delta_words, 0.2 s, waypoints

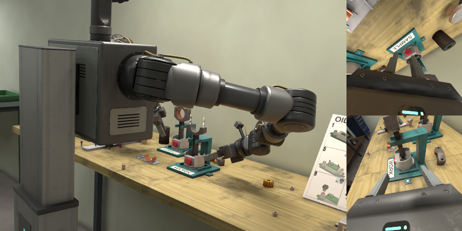R 184 398 1385, -63 45 63, 71 0 71, 84. L -24 371 1636, 38 84 39, -1 -41 91, 33. Base. Camera 1343, 1 18 98, 100 -6 0

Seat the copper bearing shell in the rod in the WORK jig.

R right 43 up 14 near 37 tipaway 0 L left 5 near 28 tipnear 2 cw 7 tipleft 8 B500500500
